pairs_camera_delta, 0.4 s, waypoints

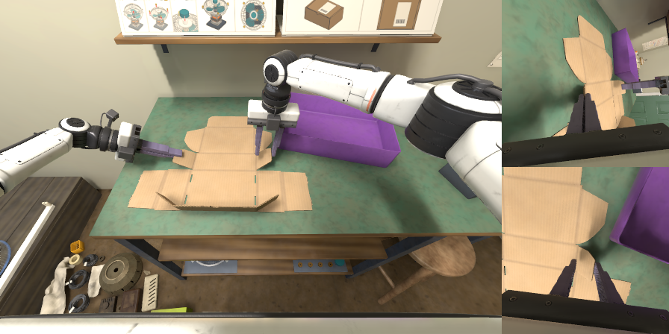R 47 -51 624, -7 62 78, 100 6 4, 40. L -241 -42 647, 82 18 54, 54 -51 -66, 2. Base. Head 0 52. Camera 514, 0 -62 -78

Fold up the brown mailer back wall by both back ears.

R: position x=+16 y=-6 z=-8 rotation rx=+1.2 ry=-9.4 rz=+7.3 grip=-1 | L: position x=+1 y=+4 z=+3 rotation rx=-0.3 ry=-0.6 rz=+0.7 grip=-2 | base forward=+0 left=+0 turn_left=+0.0
